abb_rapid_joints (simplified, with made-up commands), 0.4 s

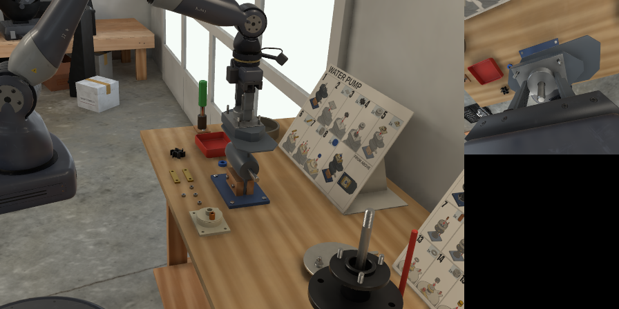R joints 19 43 65 0 73 -6, 566 -171 228, -1 1 -100, -22 -98 0, 52. Torso joints 501. Base. Camera -101 -1210 700, 47 77 -43, 86 -51 4
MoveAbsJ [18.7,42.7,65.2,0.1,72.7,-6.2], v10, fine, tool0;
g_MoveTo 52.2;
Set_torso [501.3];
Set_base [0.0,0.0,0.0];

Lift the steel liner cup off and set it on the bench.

MoveAbsJ [18.7,40.6,61.7,0.1,78.4,-6.1], v150, fine, tool0;
g_MoveTo 42.2;
Set_base [0.1,-0.2,0.0];
